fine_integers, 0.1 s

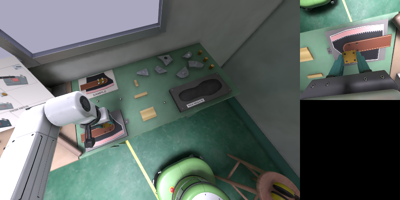R 653 333 76, 0 0 -100, 2 100 0, 40. Base. Head -22 67. Camera 496 173 551, 36 -15 -92, -38 -93 0
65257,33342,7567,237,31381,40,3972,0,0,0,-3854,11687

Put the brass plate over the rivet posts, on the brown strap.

63846,34862,6323,124,31397,45,3192,4,-4,2,-3837,11680
